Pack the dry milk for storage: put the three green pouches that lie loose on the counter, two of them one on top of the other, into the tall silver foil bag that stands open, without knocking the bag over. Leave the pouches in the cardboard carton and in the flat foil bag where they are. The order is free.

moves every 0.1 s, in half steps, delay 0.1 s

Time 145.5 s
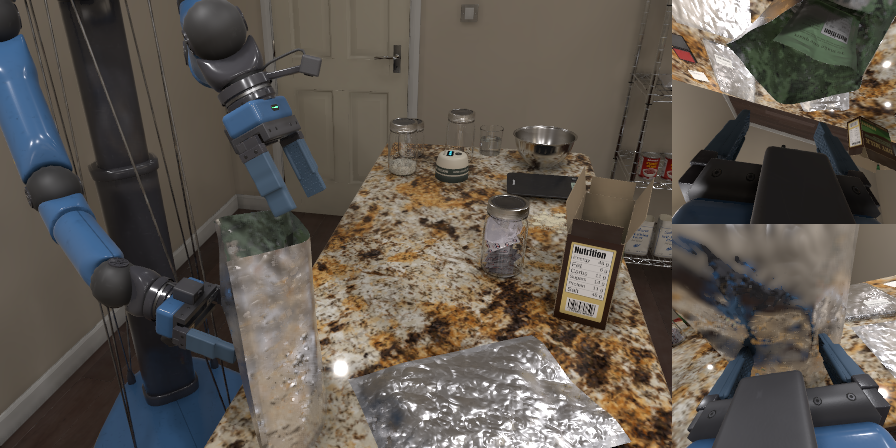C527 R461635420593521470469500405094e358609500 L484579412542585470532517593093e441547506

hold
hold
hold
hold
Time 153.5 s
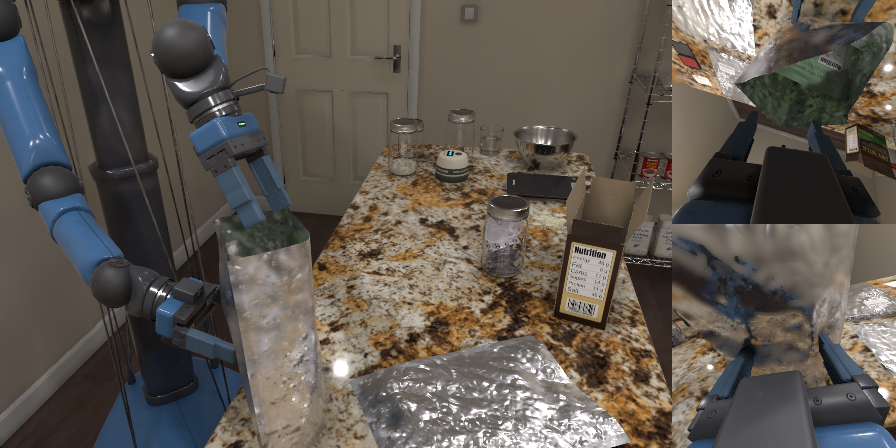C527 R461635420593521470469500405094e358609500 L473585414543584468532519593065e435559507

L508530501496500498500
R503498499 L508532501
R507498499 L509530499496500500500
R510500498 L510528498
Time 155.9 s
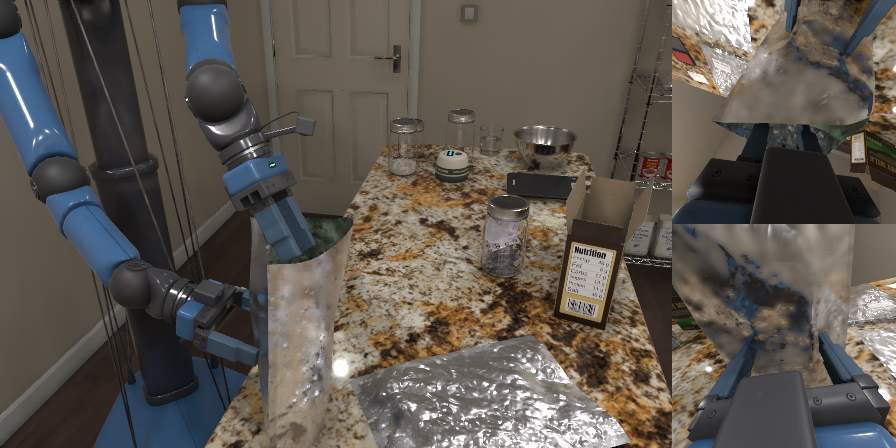C527 R469635418593521469468500405094e365602495 L482597412544583465532522592040e439563509

hold
hold
hold
hold
hold
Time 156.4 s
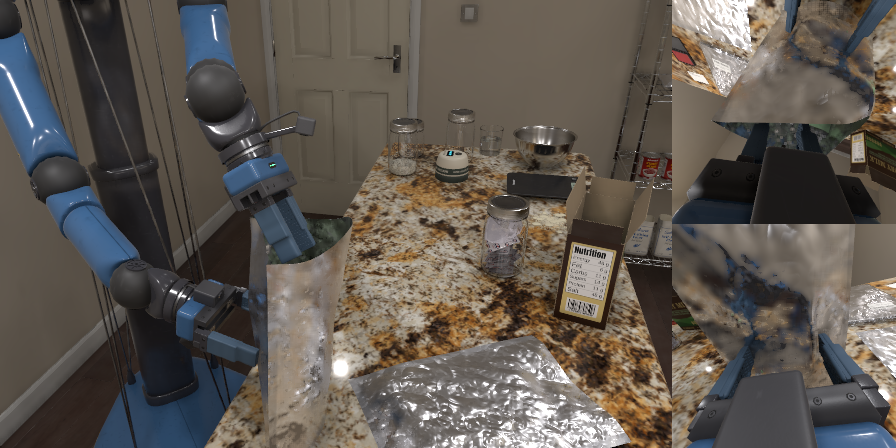C527 R469635418593521469468500405094e365602495 L482597412544583465532522592040e439563509

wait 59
R497500501
hold
R495500502
R495498502
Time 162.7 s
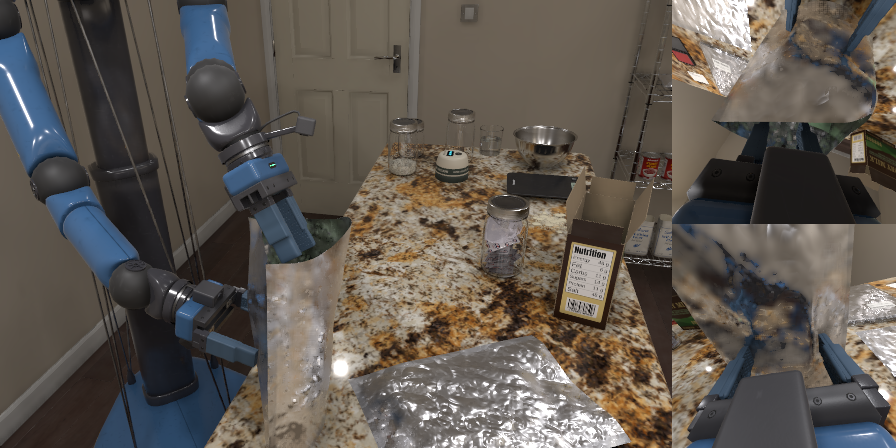C527 R469635418593521469468500405094e364603495 L482597412544583465532522592040e439563509

R495498502500502500500
R495498502
R494500504
R495500502
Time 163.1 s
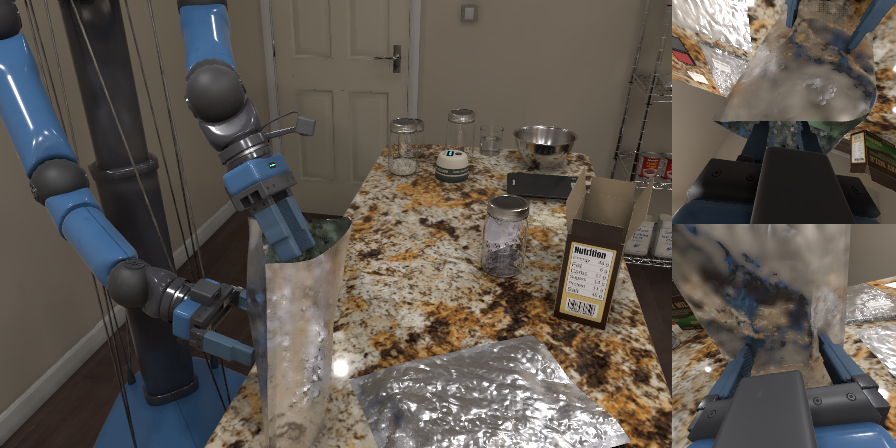C527 R468635418592521468467500405094e363604496 L482597412544583465532522592040e439563509

R495500502
R495498502
hold
R497500501
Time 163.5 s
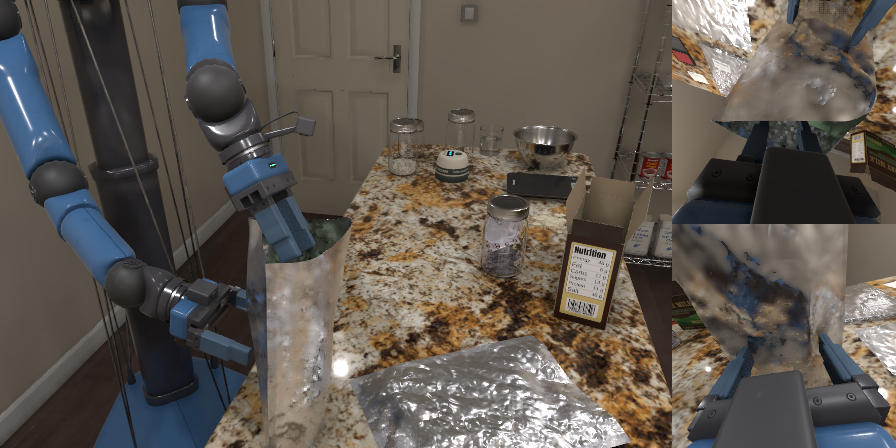C527 R466635418592521468467500405094e362605497 L482597412544583465532522592040e439563509

R497500501
hold
hold
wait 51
R492498503
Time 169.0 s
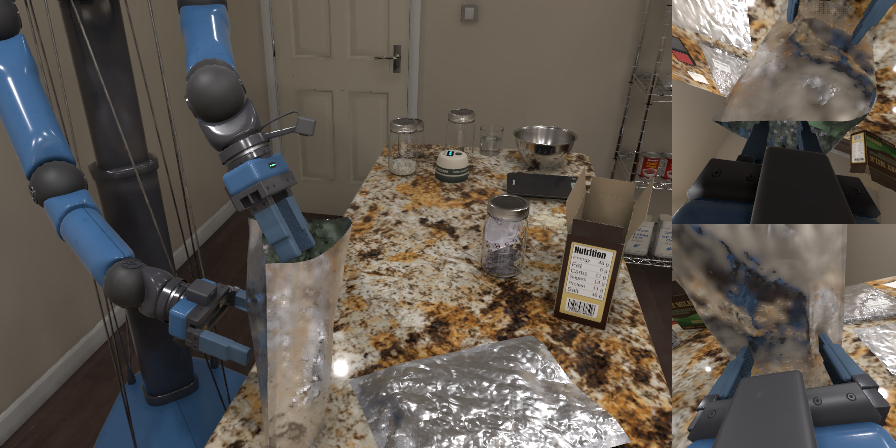C527 R466635418592521468467500405094e362605497 L482597412544583465532522592040e439563509

R484498508
R471496512
R459492515
R449492518
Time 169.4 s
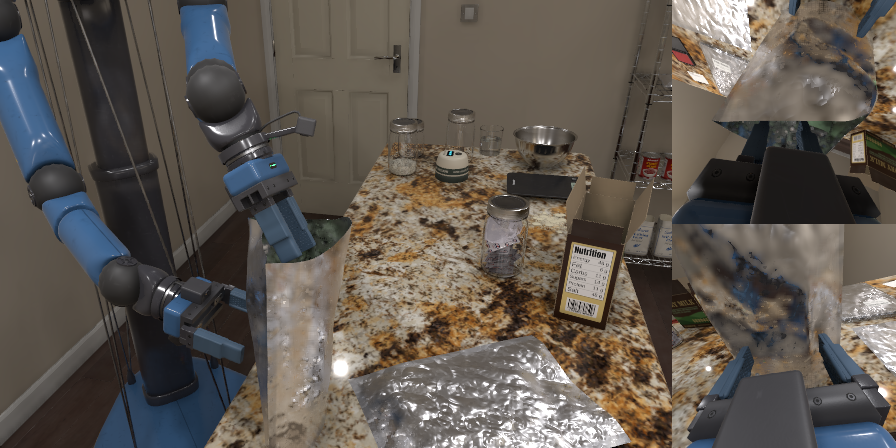C527 R463635420592521468467500405094e359608500 L482597412544583465532522592040e439563509

R444490520
R441488521
R441486521
R447486519
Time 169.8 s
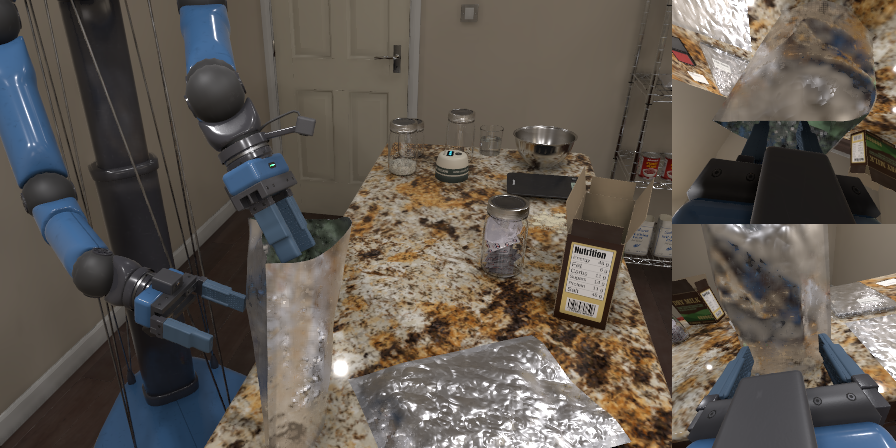C527 R451633424592521468467500406094e350615508 L482597412544583465532522592040e439563509

R452488517
R466492514
R479494509
R490496502498500499500
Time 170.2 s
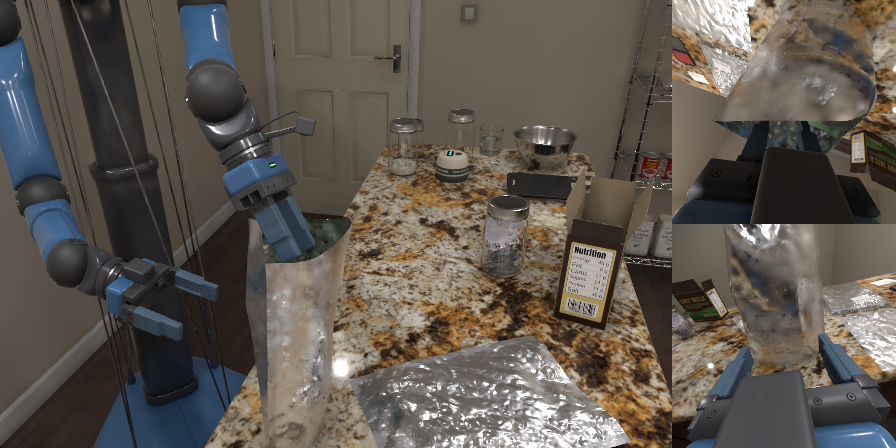C527 R440630428592521468467500406094e343619514 L482597412544583465532522592040e439563509

hold
hold
hold
hold
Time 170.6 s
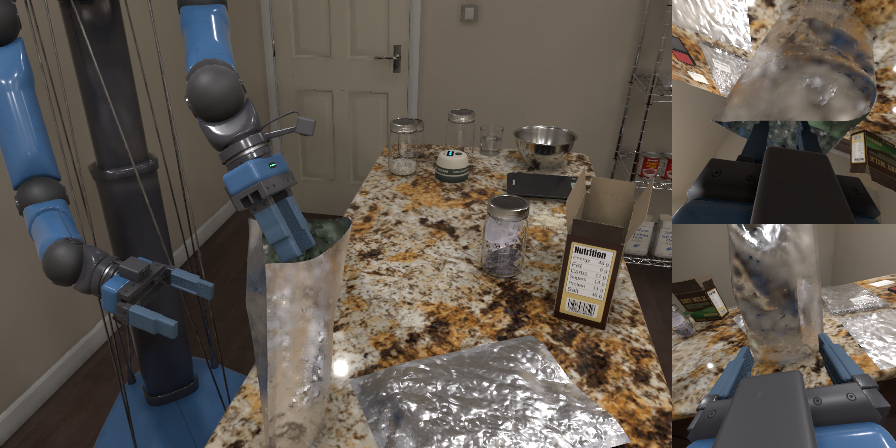C527 R439630428592521468467499406094e342620515 L482597412544583465532522592040e439563509

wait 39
L502498501
L502494501
L504490502
L506490502
L506490500
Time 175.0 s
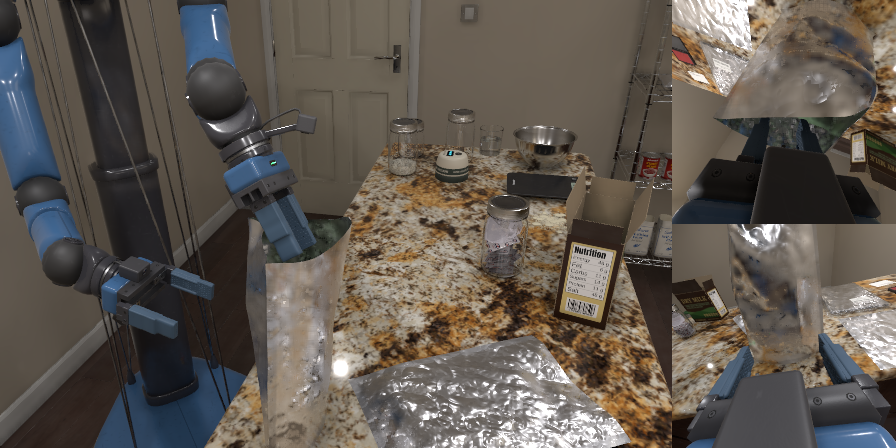C527 R439630428592521468467499406094e342620515 L482596412544583465532522592040e439562509

L506490500
L504492502
L502496501
hold
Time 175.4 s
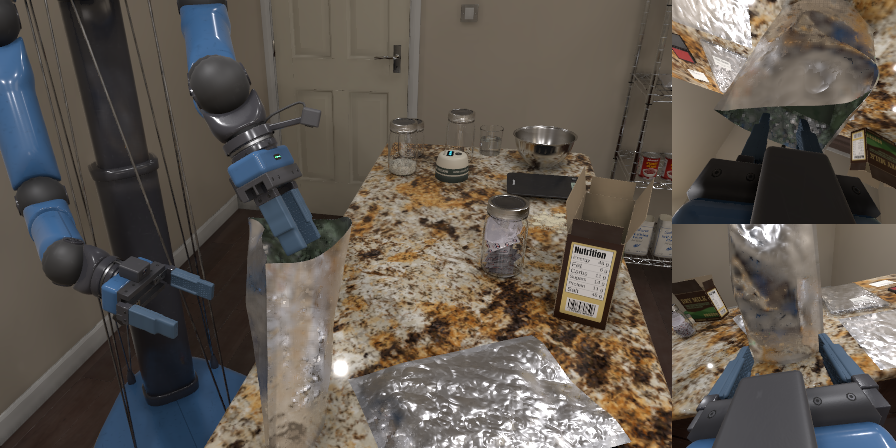C527 R439630428592521468467499406094e342620515 L484594412544583465532522592040e440561509

hold
hold
L499498502
hold
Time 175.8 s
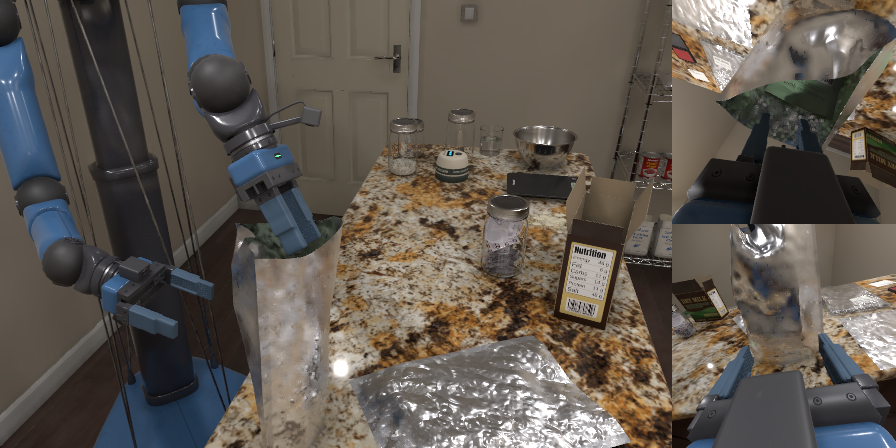C527 R439630428592521468467499406094e342620515 L484594412544583465532522592040e440561509

hold
hold
hold
hold
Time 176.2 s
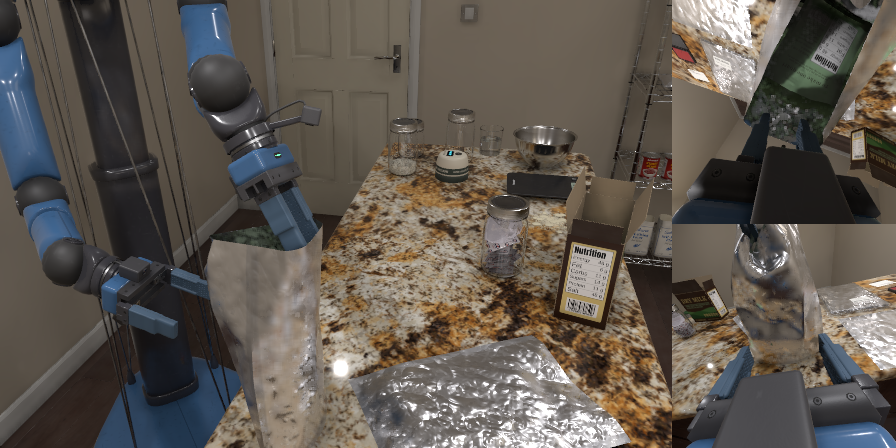C527 R439630428592521468467499406094e342620515 L484594412544583465532522592040e440561509

hold
hold
hold
hold
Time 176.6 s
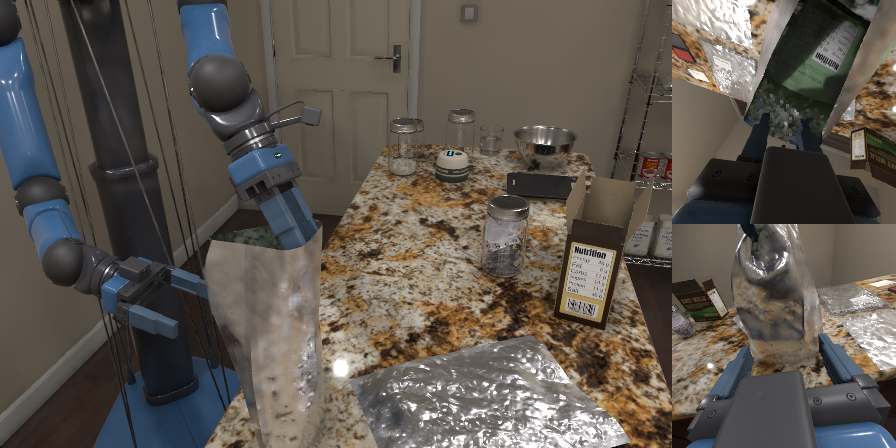C527 R439630428592521468467499406094e342620515 L484594412544583465532522592040e440561509

hold
hold
hold
hold
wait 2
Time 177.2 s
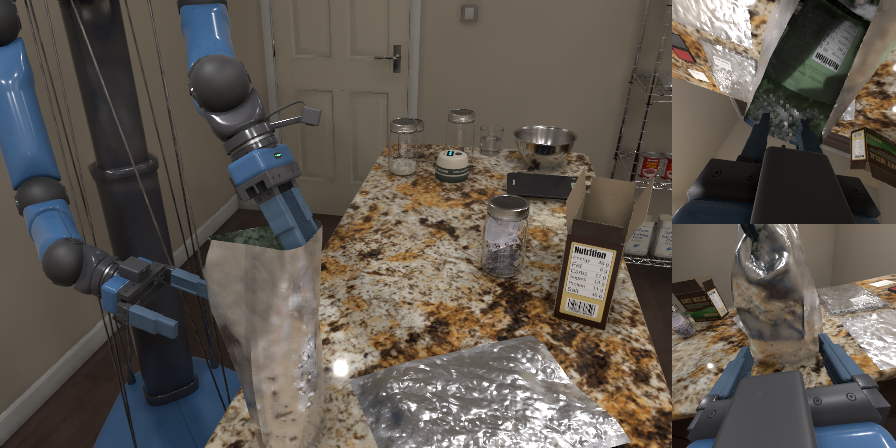C527 R439630428592521468467499406094e342620515 L484594412544583465532522592040e440561509

hold
hold
hold
hold
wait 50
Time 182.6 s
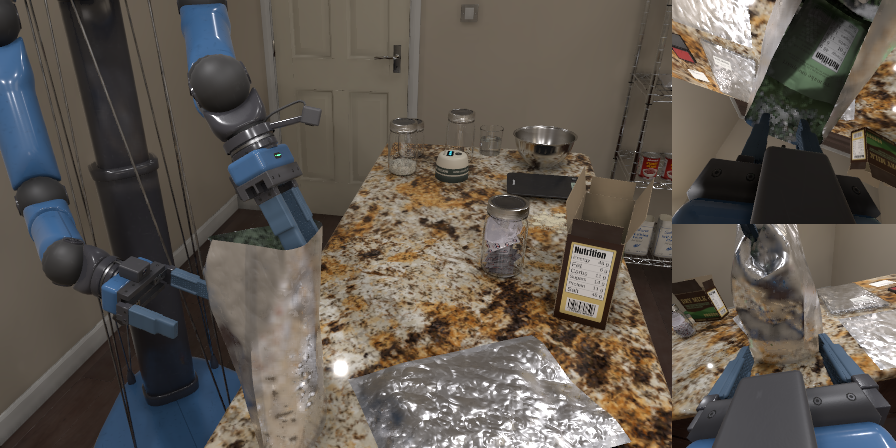C527 R439630428592521468467499406094e342620515 L484594412544583465532522592040e440561509

hold
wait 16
R507502499 L500502500
R514504497
R523508492 L502506501498502499500
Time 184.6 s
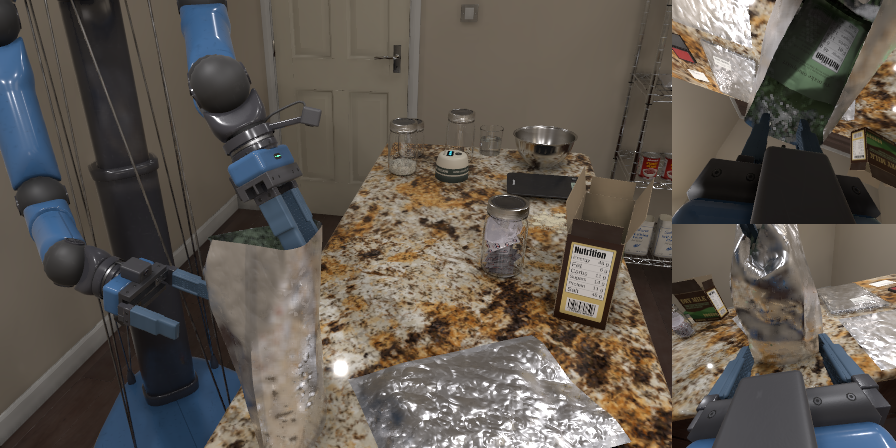C527 R440630428592521468467499406094e342620514 L484594412544583465532522592040e440561509

R531512489 L504508500
R533512488 L506510500501502498500
R532512490502500501500 L505506498499504497500
R529510493 L505506498
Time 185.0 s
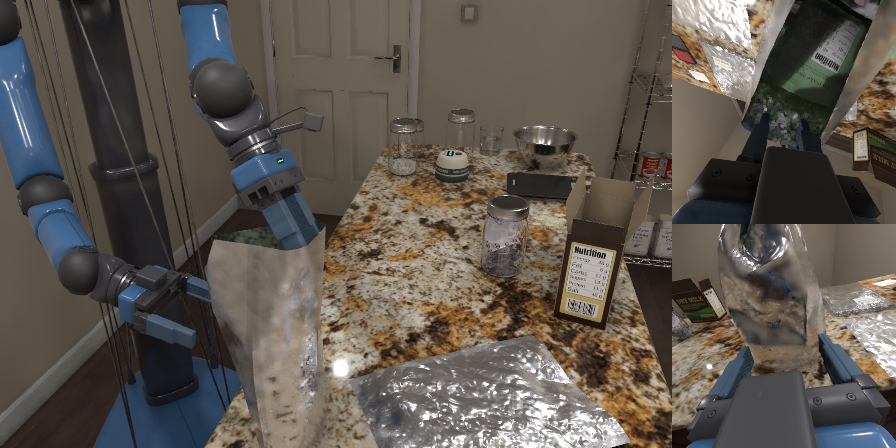C527 R447633425592521468467500406094e346617511 L485596412544582464534522591040e440562510

R525508493 L507502499498502499500
R518506494 L509500499499502497500
R515502495 L509502499499504497500
R514502497 L509502499
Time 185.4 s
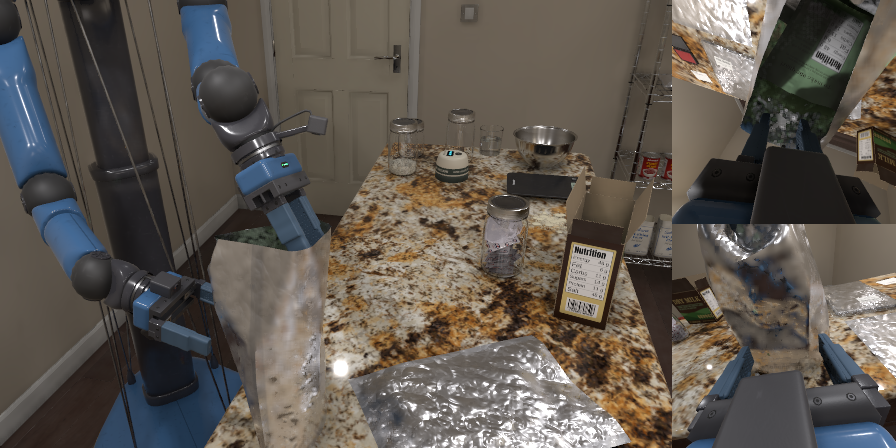C527 R452635424592521468467500406094e350615507 L486597411544581462536523590040e441563510

R512500496 L510502498499502497500
R510498496 L510502498
R510500496 L509502499501502498500
R508500497 L507500499498504499500
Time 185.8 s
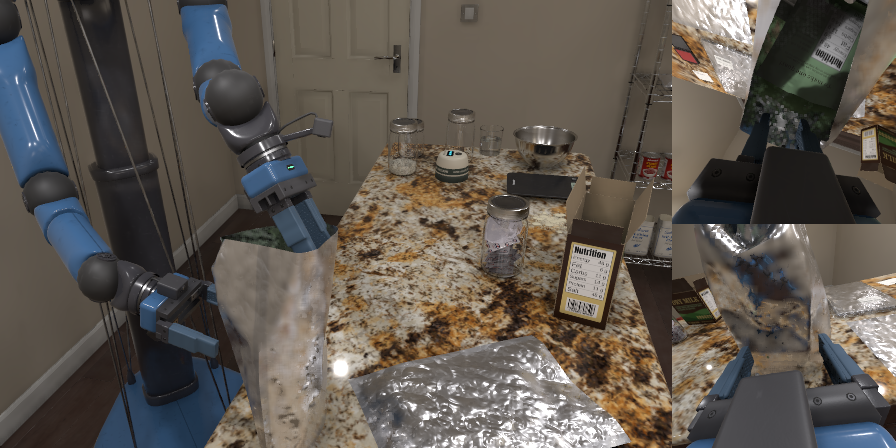C527 R454635423592521468467500405094e352614505 L488598411545580461538523590040e442563510

R507498499 L507500499
R504498500 L505500498
R503500499 L503500499501500498500
hold
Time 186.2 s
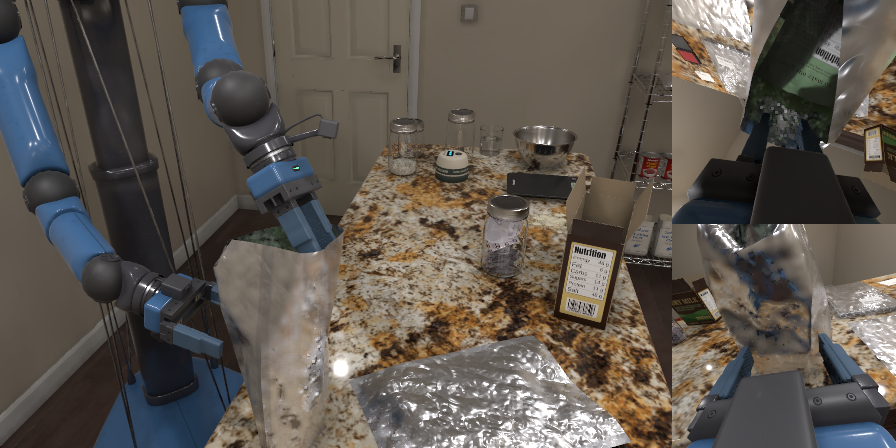C527 R456635422592521468467500406094e353613504 L490598410545580460539523589040e443563510

R500498500
hold
hold
hold
hold
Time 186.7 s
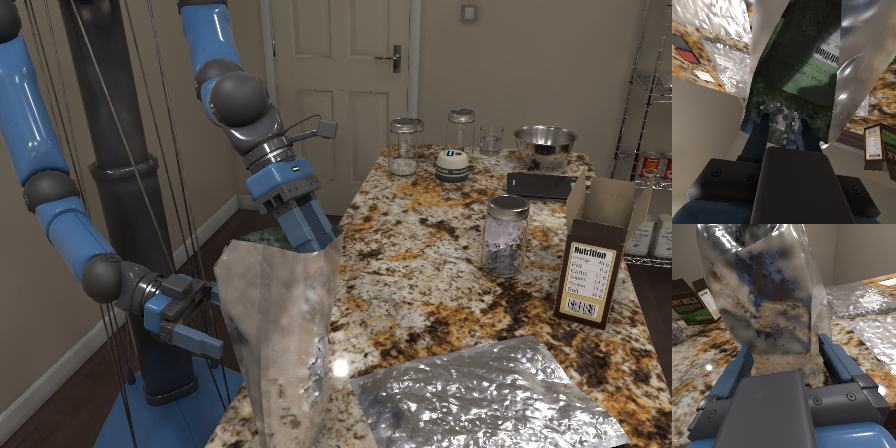C527 R456635422592521468467500406094e354613504 L490598410545580460539523589040e442563510

hold
R500500500
hold
hold
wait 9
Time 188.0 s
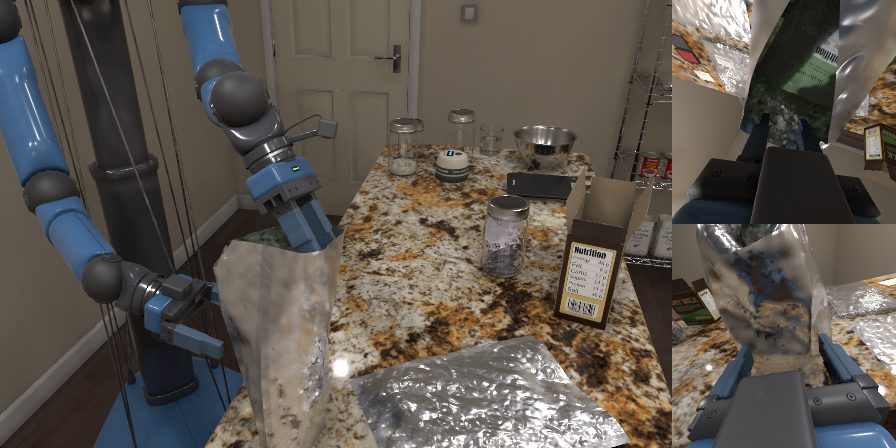C527 R456635422592521468467500406094e354612504 L490598410545580460539523589040e442563510

hold
hold
hold
hold
hold
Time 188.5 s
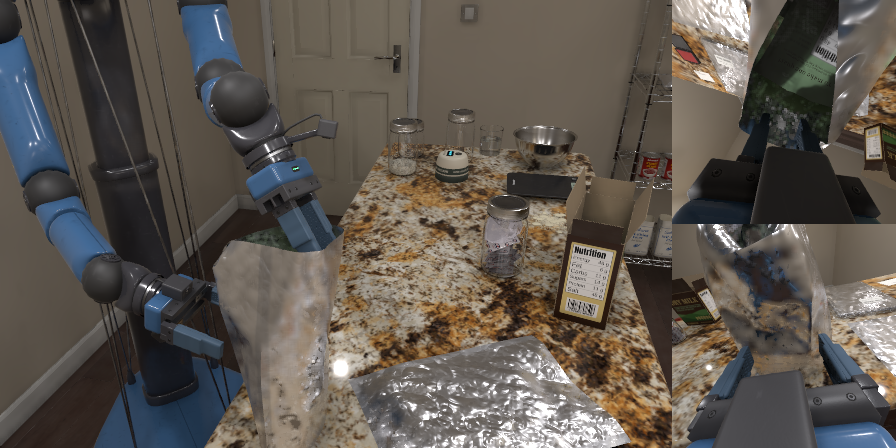C527 R456635422592521468467500406094e354612504 L490598410545580460539523589040e442563510

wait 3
R501502503
R502504505500500500493
R504508510
R507510514500500500487
R509510515
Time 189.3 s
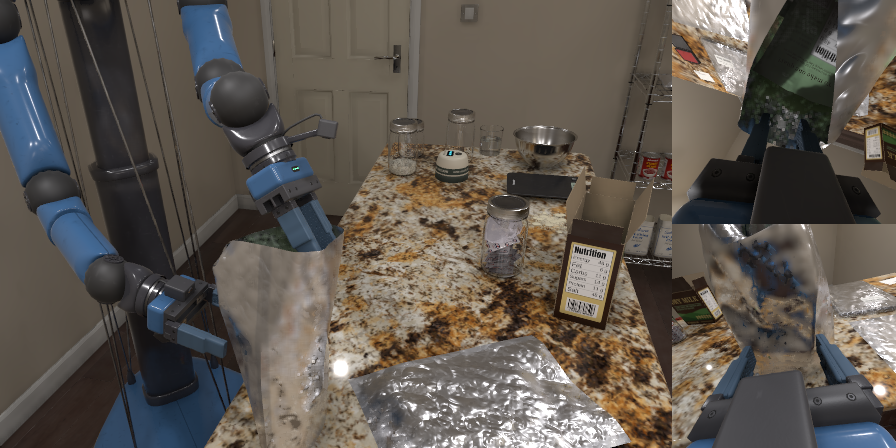C527 R457636424592521468467500405081e354613505 L490598410545580460539523589040e442563510

R509512515501500498496
R510512513
R509510510
R510506506
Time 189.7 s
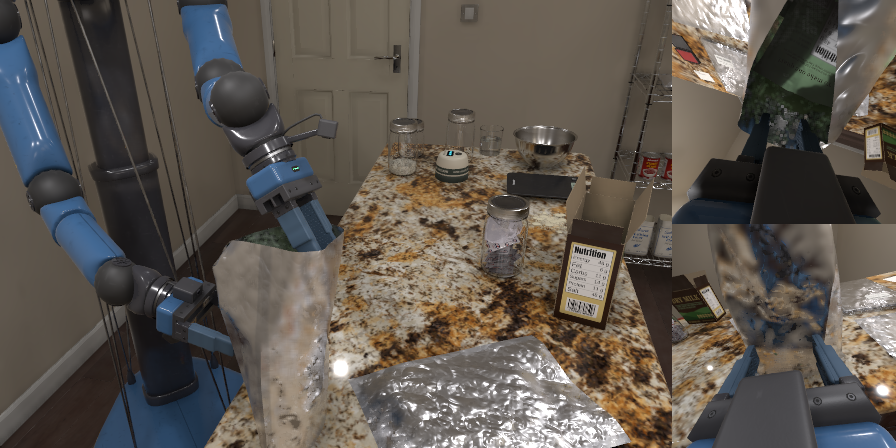C527 R459639426593521468467501406077e354613506 L490598410545580460539523589040e442563510

R511504505 L500498500500500500497
R513502501 L497498501
R512500498 L497498503
R512500496 L492498503499500502500
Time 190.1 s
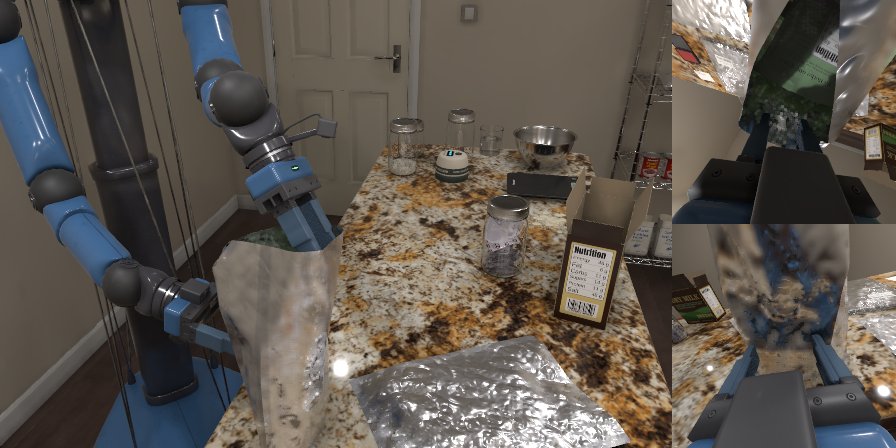C527 R462640427593520468467501405077e356612505 L490598411545580460539523589040e442563510

R512500496 L490498504501498503504
R512498496 L487500505
R510498496 L487498505501498503500
R510500496 L487498505501496503500
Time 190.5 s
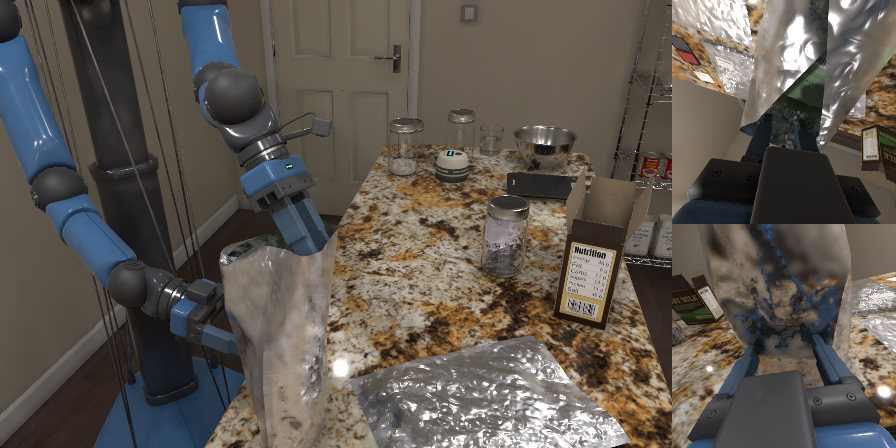C527 R464640426593520468467501406077e358611504 L487598411544581461538523590034e441564511

R510500498 L490498504501496503497
R507498499 L490498504501498503500
R504500500500500500497 L490496504501498503500
R503500499500500500496 L492498503
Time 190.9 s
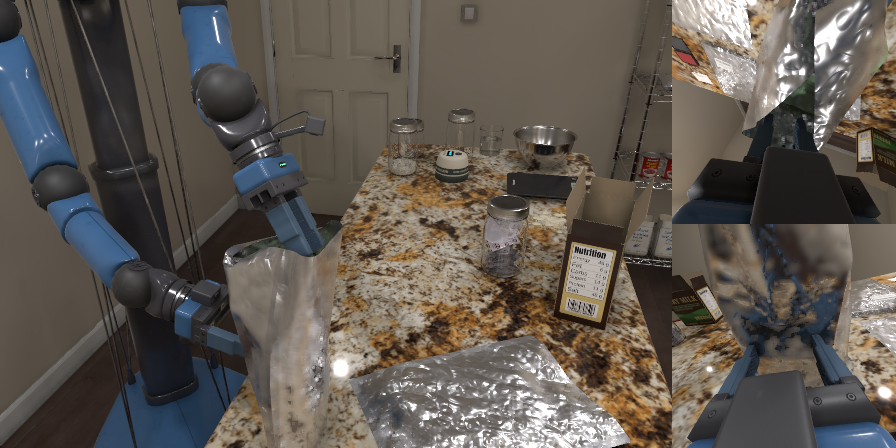C527 R466640425593520468467501406077e360609502 L485597412544582462536523591031e440565510

R502500501499500502508 L495498502502500501497
hold
L500498500500500500500
hold
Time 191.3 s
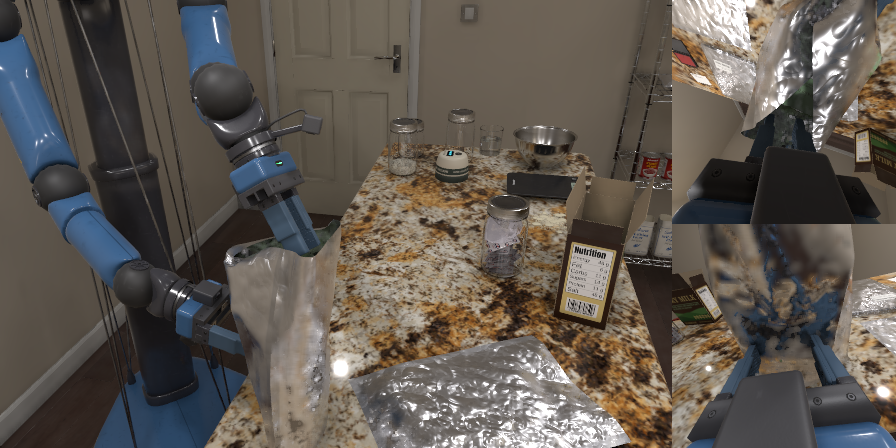C527 R466640425592521468467500406073e360609502 L484597413543582463535522591028e440565510

hold
hold
L500500500500500500503
hold
hold
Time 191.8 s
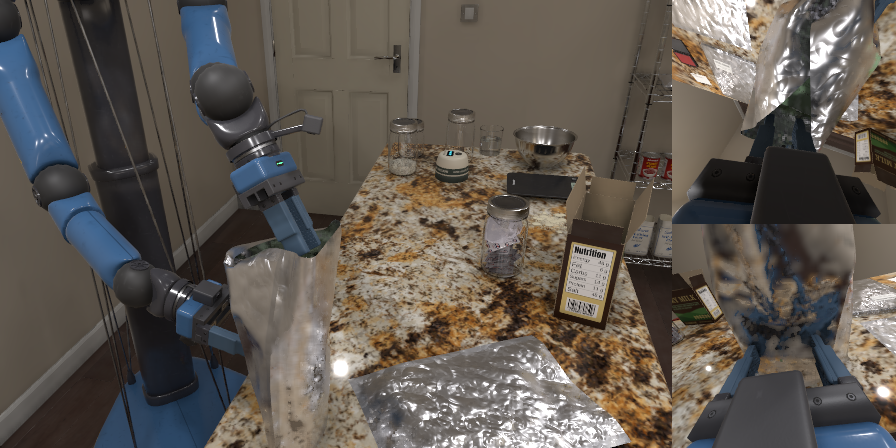C527 R466640425592521468467500406075e360609502 L484597412543582463535522591028e440565510

hold
L499498502500500500497
hold
hold
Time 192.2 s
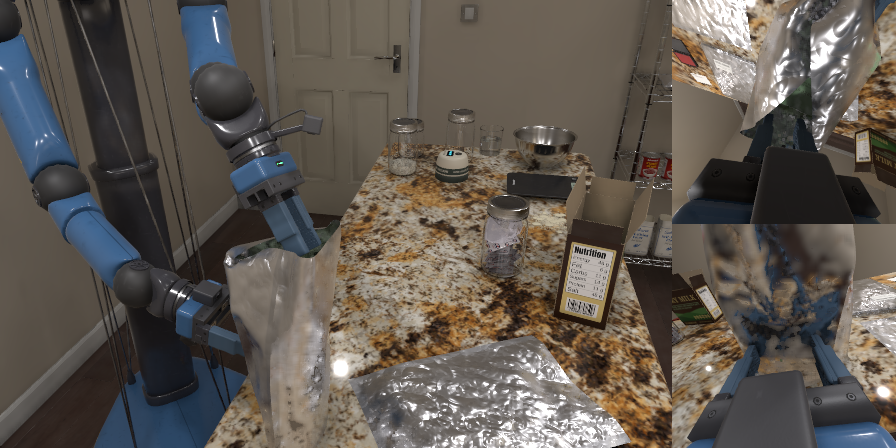C527 R466640425592521468467500406075e360609502 L484597412543582463535522591031e440565510

L500500500
hold
hold
hold
L500500500500500500503
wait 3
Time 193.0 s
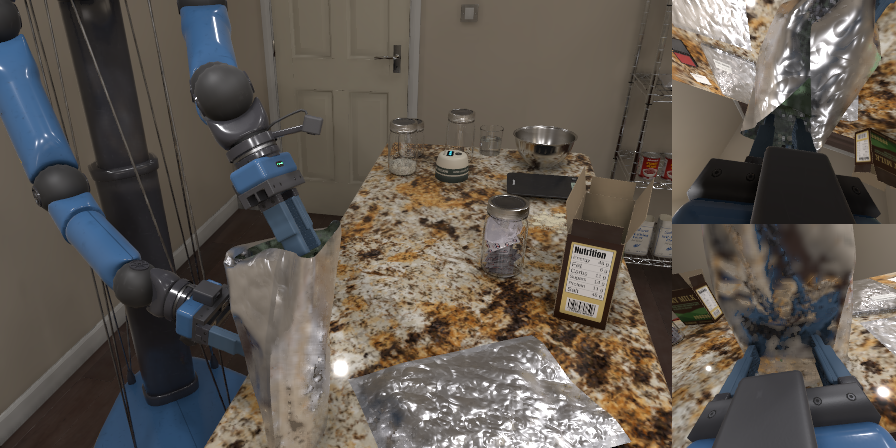C527 R466640425592521468467500406075e360609502 L484597412543582463535522591028e440564510

L499498502500500500497
hold
hold
L500500500500500500496
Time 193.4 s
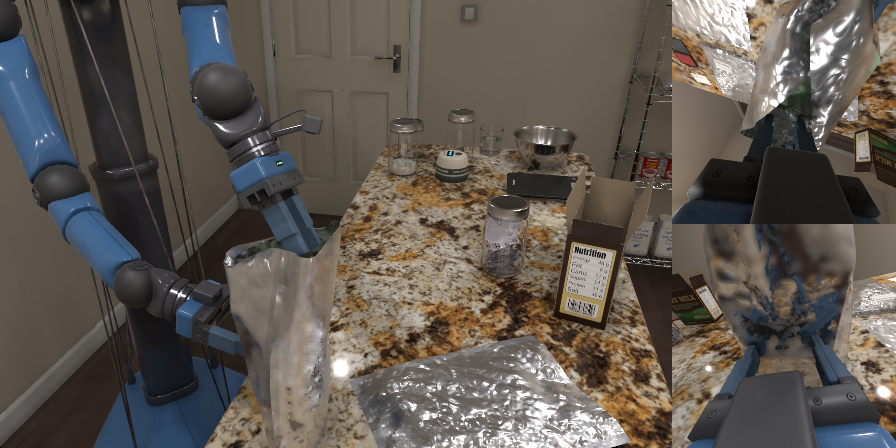C527 R466640425592521468467500406075e360609502 L484597413543582463535522591031e440565510

L500500500500500500510
L500498500500500500503
hold
hold
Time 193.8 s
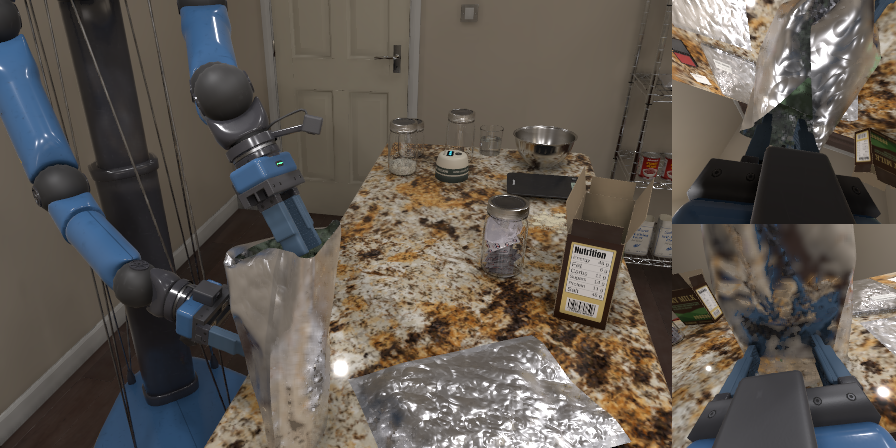C527 R466640425592521468467500406075e360609502 L484597412543582463535522591040e440564510

hold
hold
hold
L499496502
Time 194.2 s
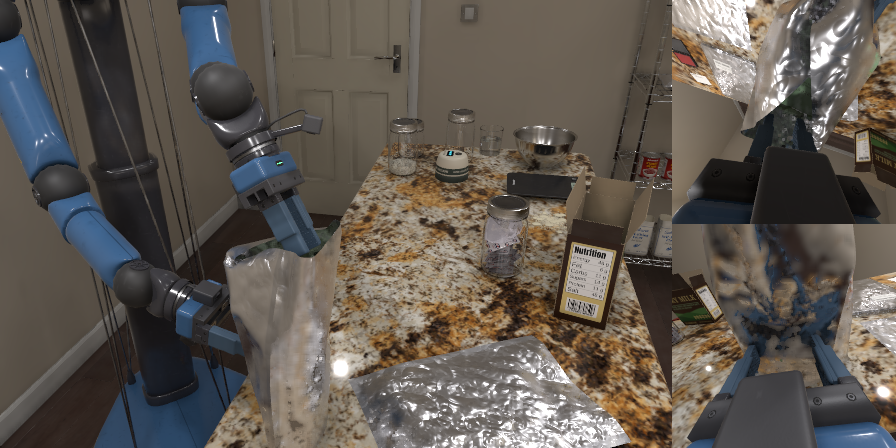C527 R466640425592521468467500406075e360609502 L484597412543582463535522591030e440564510

L499492502498498499493
L497484501497498501500
L496476500499496502500
L497468501497494503500
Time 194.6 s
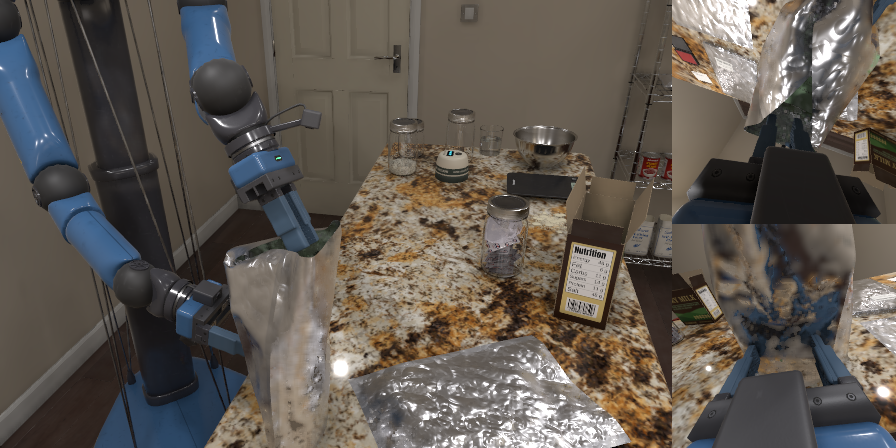C527 R466640425592521468467500406075e360609502 L484594413543582463534523591023e440565510

L497466501496492505500
L499464502496488505500
L499460502493486506500
L499466502491484507500
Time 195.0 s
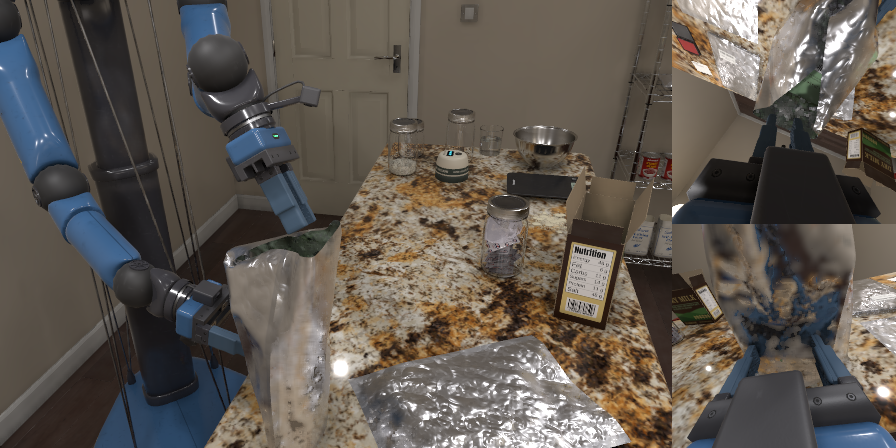C527 R466640425592521468467500406075e360609502 L483587413543582464526527593023e440561509

L500470500491482507500
L503478499489480511500
L503486499486476512504
L504492500486472514500
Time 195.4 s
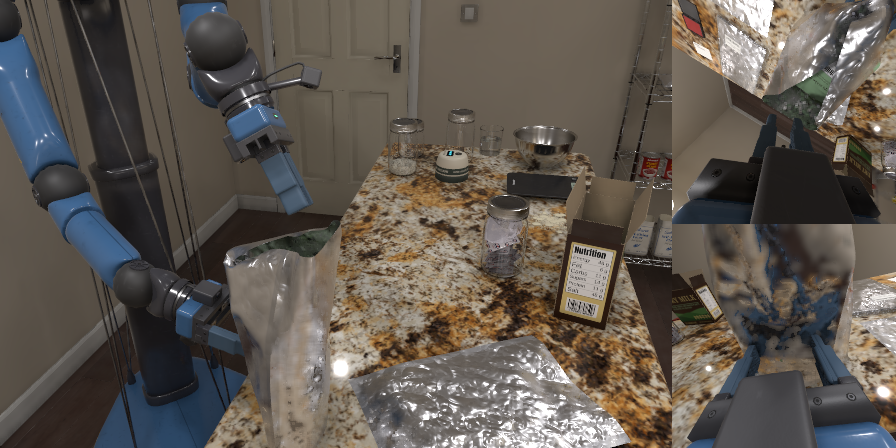C527 R466640425592521468467500406075e360609502 L484581413543582463510536593023e440558508

L505494498486470514508
L507496499484470513500
L507498499483470515503
L507498499485470515500
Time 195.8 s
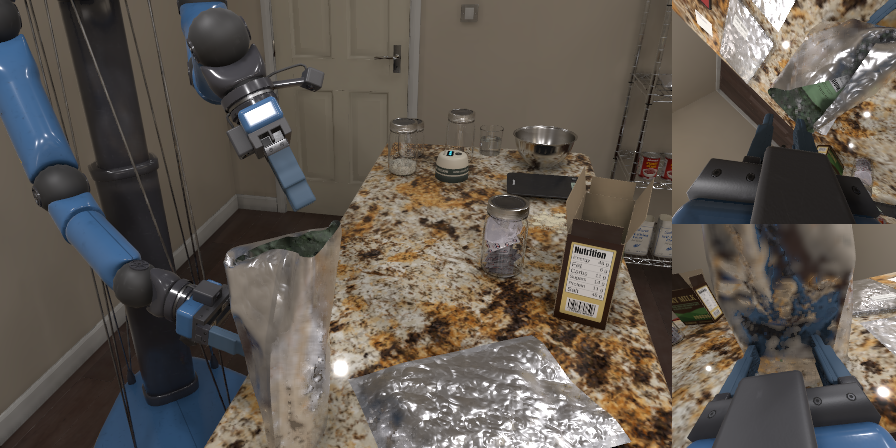C527 R466640425592521468467500406075e360609502 L485580412543582463485547587034e441556508

L507496499485470515504
L507496499483470515500
L507496499484470513503
L507496499484470513500
